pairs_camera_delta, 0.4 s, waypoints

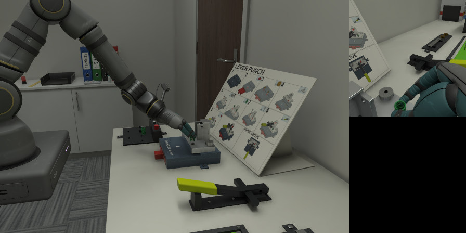R 52 54 794, 65 58 50, 43 27 -86, 4, tips 13 26 104, 13 49 105, 5 37 55. Base. Camera 385, -1 -95 -31

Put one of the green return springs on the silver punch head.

position x=+2 y=+7 z=+0 rotation rx=+0.5 ry=+0.2 rz=-0.4 grip=-4 thumb thumb_x=+0 thumb_y=+8 thumb_z=-2 index index_x=+1 index_y=-7 index_z=-2 middle middle_x=+0 middle_y=+0 middle_z=+0 | base forward=+0 left=+0 turn_left=+0.0
